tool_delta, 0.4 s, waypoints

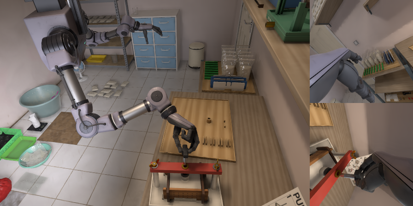R 63 609 500, -7 70 -71, 100 0 -10, 18, tips 14 30 124, 22 63 125, 5 63 125, -12 43 56, -28 40 51. L -50 525 1465, 42 91 6, -90 43 -12, 96, tips 15 12 123, 26 -105 124, 5 -106 125, -16 -106 122, -40 -102 103. Base. Camera 872, -5 61 79, 100 8 0

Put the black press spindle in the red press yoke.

R500500502499498499485t506537483i498480492m500483492r500500500l500500500 L500500500t500500500
